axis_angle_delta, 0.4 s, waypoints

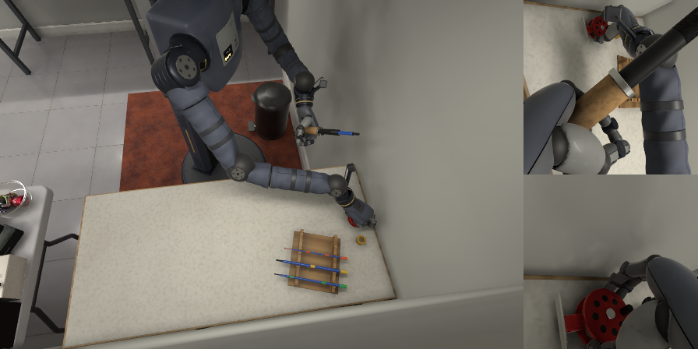R 722 -261 21, 13 -2 -99, 98 -13 14, 53, tips 15 14 124, 24 82 125, 6 82 125, -10 40 61, -21 40 55. L 438 -161 210, -17 -97 -15, -80 5 60, 0, tips 21 -38 124, 21 -46 116, 5 -36 67, -9 -32 63, -15 -23 78. Base. Camera 495 -699 1032, -15 42 -90, 93 36 2

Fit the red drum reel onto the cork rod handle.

right position: 0.0 0.0 0.8; gripper: 3.9; thumb: 0.0 1.1 -0.1; index: -0.1 -0.6 0.0; middle: 0.0 -0.7 -0.1; ring: 0.0 0.1 -0.4; little: 0.0 0.2 -0.3
left position: 0.0 0.0 0.0; rotation: 0.60 -0.80 0.00 0.1; thumb: 0.5 -3.4 -1.8; index: -0.1 1.0 -0.4; middle: 0.0 -0.1 -0.2; ring: -0.1 -0.1 -0.3; little: 0.2 0.0 -0.1
base: 0.0 0.0 0.0
